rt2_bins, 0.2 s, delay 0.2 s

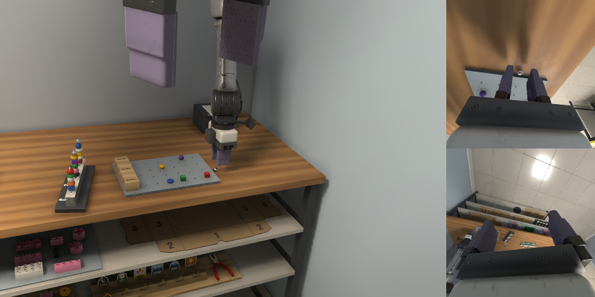R 632 -125 528, 0 0 -100, 0 -100 0, 94. L 187 512 43, 0 0 -100, 89 -47 0, 28. Base. Camera 855 -385 610, -54 73 -43, 78 62 8

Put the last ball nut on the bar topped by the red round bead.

0 128 128 128 128 128 128 0 128 128 126 128 128 128 180 128 128 128
